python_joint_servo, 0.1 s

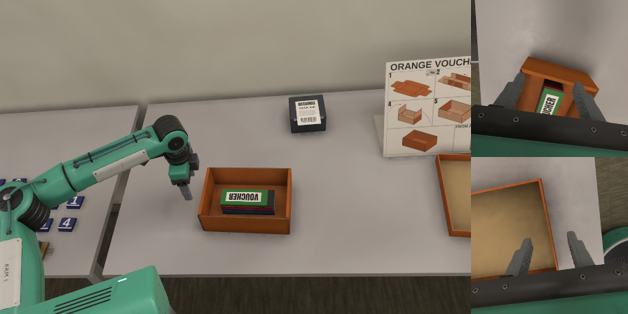R joints 120 96 -118 71 -94 91 81, 382 -825 67, 0 0 -100, -96 27 0, 52. L joints 101 10 -94 80 101 -90 -27, 609 -44 166, -1 0 -100, 99 -11 -1, 72. Torso joints 537. Base. Camera -92 -222 1070, 65 3 -76, -11 -98 -14
right.servo_j([2.087, 1.683, -2.052, 1.242, -1.640, 1.581, 1.415])
right.gripper.move(0.052)
left.servo_j([1.766, 0.174, -1.639, 1.399, 1.771, -1.570, -0.468])
left.gripper.move(0.072)
torso.move(0.537)
base.move(0.000, 0.000, 0.000)

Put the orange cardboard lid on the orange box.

right.servo_j([2.037, 1.684, -2.096, 1.253, -1.597, 1.492, 1.432])
right.gripper.move(0.040)
